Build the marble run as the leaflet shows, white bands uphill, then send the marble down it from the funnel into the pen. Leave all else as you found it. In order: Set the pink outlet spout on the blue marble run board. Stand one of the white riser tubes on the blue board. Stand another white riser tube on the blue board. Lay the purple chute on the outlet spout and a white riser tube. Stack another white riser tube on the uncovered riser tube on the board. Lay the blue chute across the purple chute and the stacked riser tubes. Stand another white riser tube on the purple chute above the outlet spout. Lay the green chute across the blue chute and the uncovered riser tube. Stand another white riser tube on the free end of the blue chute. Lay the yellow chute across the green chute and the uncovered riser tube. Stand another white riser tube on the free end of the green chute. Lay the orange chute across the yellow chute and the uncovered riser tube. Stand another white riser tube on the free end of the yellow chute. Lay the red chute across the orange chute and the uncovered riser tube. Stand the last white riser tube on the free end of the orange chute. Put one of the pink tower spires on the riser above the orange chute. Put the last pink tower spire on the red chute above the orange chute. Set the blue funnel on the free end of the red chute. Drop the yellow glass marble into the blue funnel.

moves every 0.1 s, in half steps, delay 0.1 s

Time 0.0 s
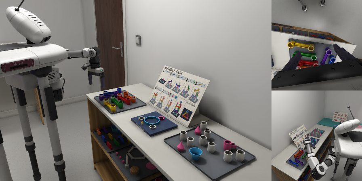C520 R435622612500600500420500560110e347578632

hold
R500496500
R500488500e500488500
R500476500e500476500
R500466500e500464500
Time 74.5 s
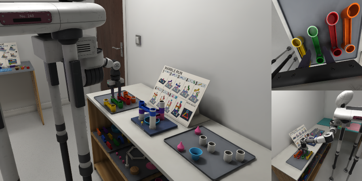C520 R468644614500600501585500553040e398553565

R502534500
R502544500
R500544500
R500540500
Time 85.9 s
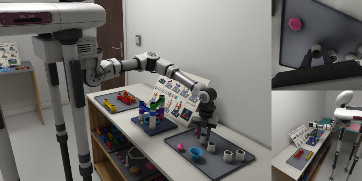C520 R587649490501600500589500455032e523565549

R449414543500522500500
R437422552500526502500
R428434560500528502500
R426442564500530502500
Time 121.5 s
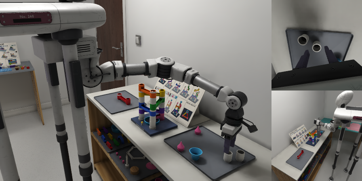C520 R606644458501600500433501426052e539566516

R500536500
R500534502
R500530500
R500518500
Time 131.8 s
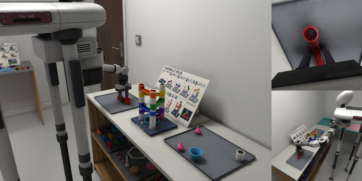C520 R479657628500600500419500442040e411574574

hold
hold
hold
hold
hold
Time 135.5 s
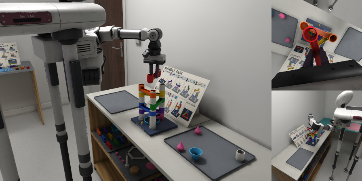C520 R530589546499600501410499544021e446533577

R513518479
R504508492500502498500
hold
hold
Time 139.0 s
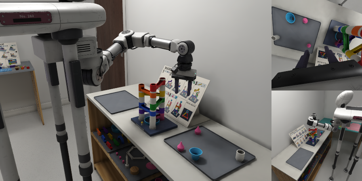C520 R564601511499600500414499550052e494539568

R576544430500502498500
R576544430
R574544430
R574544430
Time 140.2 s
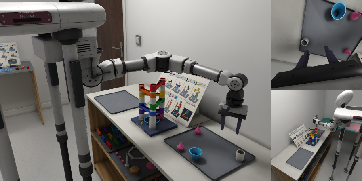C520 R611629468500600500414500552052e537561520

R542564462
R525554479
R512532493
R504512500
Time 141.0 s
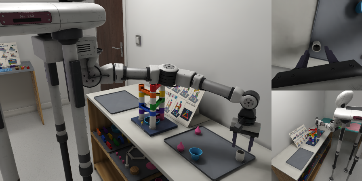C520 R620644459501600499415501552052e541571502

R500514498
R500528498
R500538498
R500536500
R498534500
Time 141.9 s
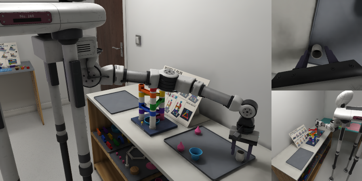C520 R620654459501600499415501552052e541577499

R500500500500500500477
hold
R500500500
hold
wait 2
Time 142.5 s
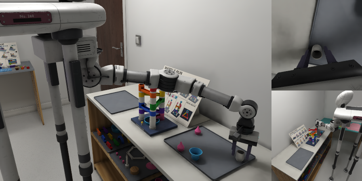C520 R620654459501600499415501552039e541577499

hold
hold
R500474500500500500496
R500444502
R492414508
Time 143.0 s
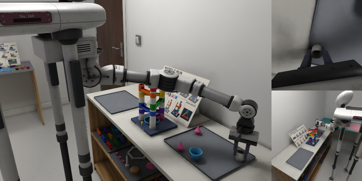C520 R620653459501600499415501552032e541576499

R481402515
R468400528
R458406540
R445416549
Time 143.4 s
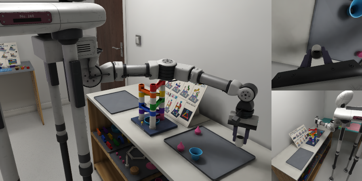C520 R617634462501600499415501553032e540565510

R437424554
R430436560
R428442564
R424450566
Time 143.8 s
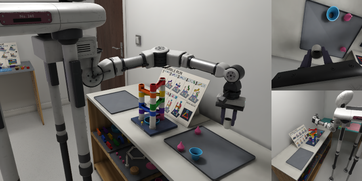C520 R604618473502600500415502553032e533554530

R422454568
R420456567
R422456568
R422458570
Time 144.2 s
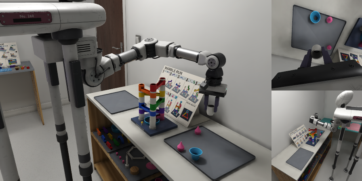C520 R588608486501600500415501553032e521546548

R422458570e422464564
R420456569
R420456567
R422456570500500502500
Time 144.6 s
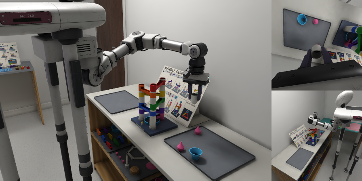C520 R572599500501600500415501553032e504539561

R422458570
R422458570
R422456570
R422456568
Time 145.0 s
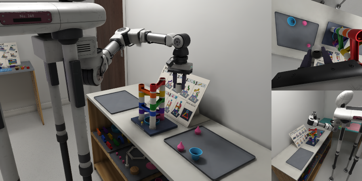C520 R555591514501600500415501553032e484535571

R422458570
R422458570
R422458570
R420464569
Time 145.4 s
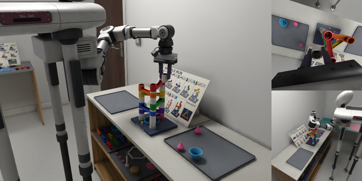C520 R539582528501600500415500553032e463534577

R420472571
R420486573
R422504570
R435532556e412528493
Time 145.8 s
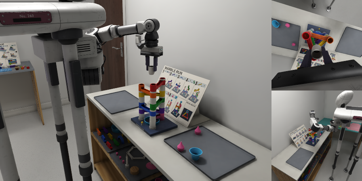C520 R522576543500600500415500553032e441537578

R452554541e425506484
R473562524e453502487
R487556511
R496534504
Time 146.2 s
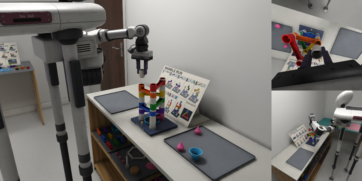C520 R512585552500600500415500553032e425541576

R500514500
hold
hold
R500512500
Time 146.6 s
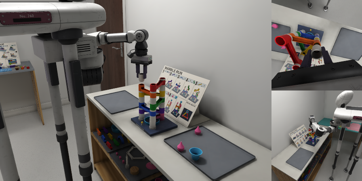C520 R511590552500600500415500553032e425543576

R500524500
R500528500
R500522500
R500518500
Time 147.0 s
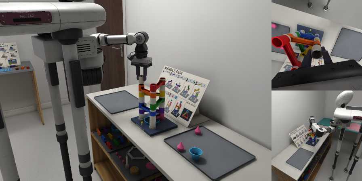C520 R511594552500600500415500553032e425545577

R498516500
hold
hold
R502500500
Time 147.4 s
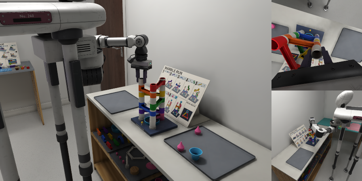C520 R511597552500600500415500553032e424546577

hold
R500500500500500500520
hold
hold
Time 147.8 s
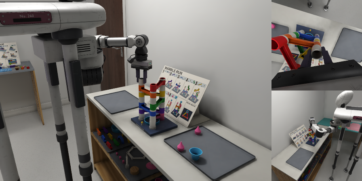C520 R511597552500600500415500553032e424546577

hold
hold
hold
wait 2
R500474500
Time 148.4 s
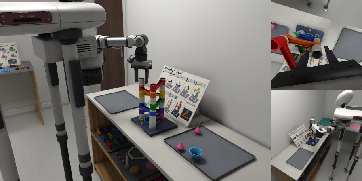C520 R511597552500600500415500553052e424546577

R500450500
R500440500
R500448500
R500468500
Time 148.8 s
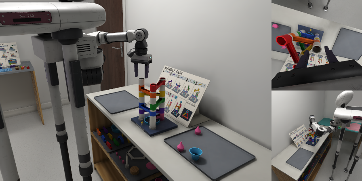C520 R511587552500600500415500553052e425543576

R500488500
R500498500
hold
hold
B497497500
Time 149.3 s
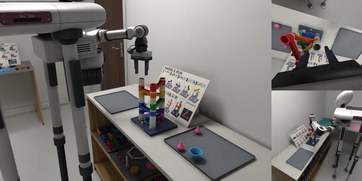C520 R511584552500600500415500553052e425541576

B493492500
B487485500
B482478500
B477472500
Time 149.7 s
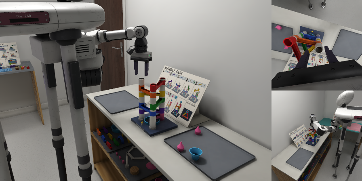C520 R511585547500600500415500553052e425541572

B473467500
B470464500
B467461500
B465458500
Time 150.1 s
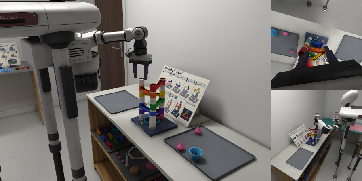C520 R510585529500600500415500553052e423541555

R500500500 B464456500
B464456500
B464458500
B466459500
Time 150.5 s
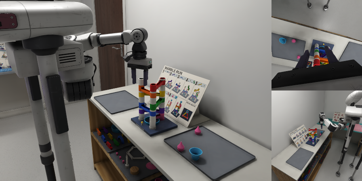C520 R508585506500600500415500553052e422541532

B468462500
B471465500
B475470500
B479475500
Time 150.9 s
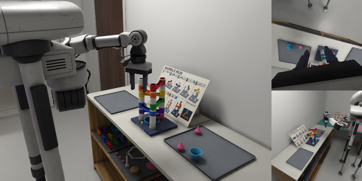C520 R507584486500600500415500553052e420541512

B484481500
B489487500
hold
hold
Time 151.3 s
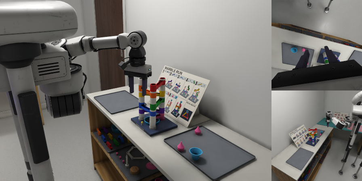C520 R506584476500600500415500553052e420541500

hold
hold
hold
hold
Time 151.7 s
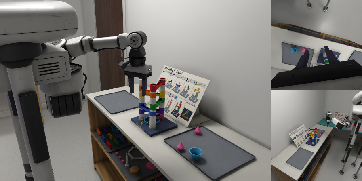C520 R506585477500600500415500553052e420541500

hold
R514502507
R527504514
R549520523
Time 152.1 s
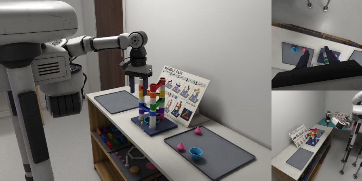C520 R508585477500600500415500553052e420541500

R566536530500498500500
R580548535
R584554539500498500500
R584558539
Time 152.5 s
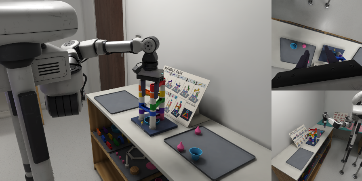C520 R521592484499600500414500552052e432543504

R584560539502496498500
R584560539502496498500
R584560539
R582560537500498498500
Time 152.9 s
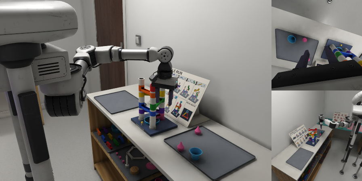C520 R539604492500600500413500550052e447549506

R582560539
R584560539502496498500
R584560539
R584560537
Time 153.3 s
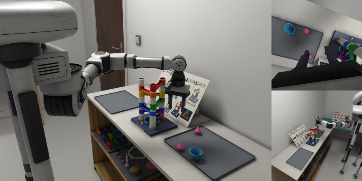C520 R558618501500600500412500548052e467557505

R582560539500498498500
R582562539
R582562539500496498500
R580562537
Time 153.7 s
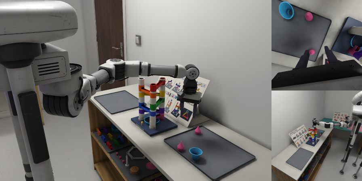C520 R572629508500600499412500547052e480563501

R576562535502498500500
R560556528502498500500
R543544519
R521524511
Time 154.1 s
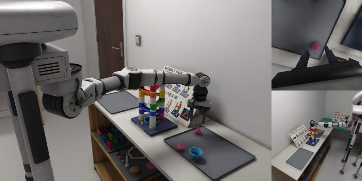C520 R586641514499600499411500545052e498571491

hold
hold
hold
R500518502
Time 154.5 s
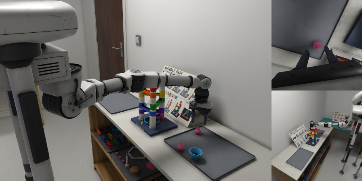C520 R588643515500600500411500545052e502573488

R500536502
R500548500
R500546500
R500544500
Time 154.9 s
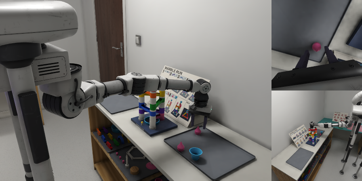C520 R588650515500600500411500545052e503576487

R500538500
R500524498
R500508500
hold
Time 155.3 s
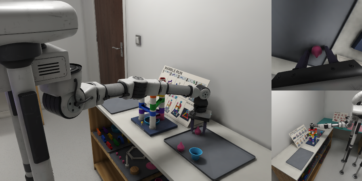C520 R588656515500600500411500545052e504580485

R500500500500500498477
hold
hold
hold
hold
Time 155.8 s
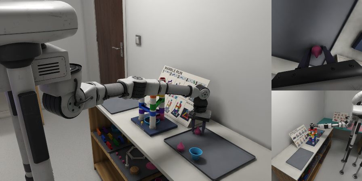C520 R588656515501600500411501545035e503580486

hold
hold
R500500500500500500495
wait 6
R500474500
R500444500
R500414502
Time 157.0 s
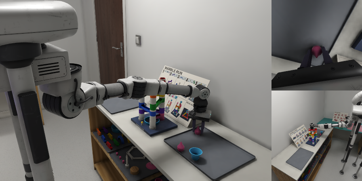C520 R588655515501600500411501545033e503579486

R500400500
R500390500
R500388500
R496390502
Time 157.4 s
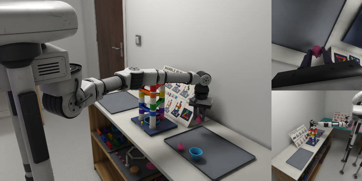C520 R588635515501600500411501545033e500569489

R492390506
R477394511
R463400518
R446412527
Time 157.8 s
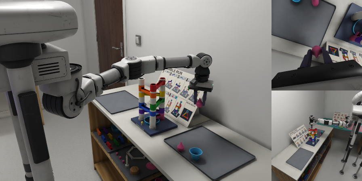C520 R585612516501600500411501545033e498558491

R434422534
R422436539
R413448543
R407460547
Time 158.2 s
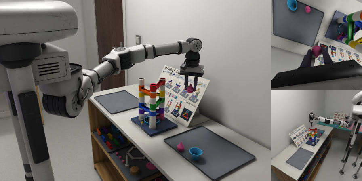C520 R572596523501600500411501545033e485549497

R405466547
R403474546
R403478546
R401480548
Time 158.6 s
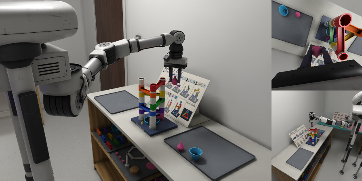C520 R553589532501600500411501545033e468545503

R403478548
R403478548
R403482548
R403486548
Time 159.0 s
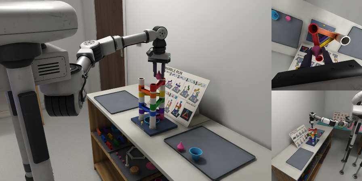C520 R533584542501600500411501545033e451543505

R409488545
R430496534
R453504523
R475506513
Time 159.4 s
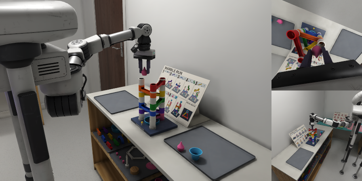C520 R514582551501600500411501545033e438542504

hold
hold
hold
R502514498
R502526498
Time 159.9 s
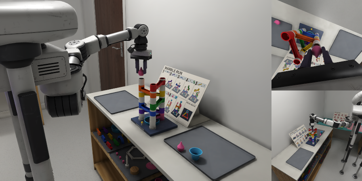C520 R511583552501600500411501545033e436543504

R502528498
R500520500
R500516500
R500516500
